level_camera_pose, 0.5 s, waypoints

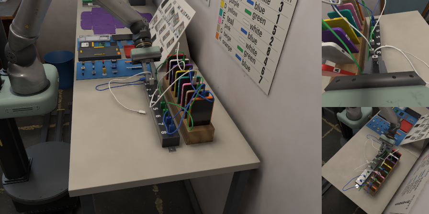R -17 539 925, 24 63 -74, -96 5 -27, 15. Base. Camera 621, 2 59 81, 100 -4 0
R496635481524563426404505473015 B500500500

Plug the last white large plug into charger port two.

R499636482524563426404505473000 B500499500
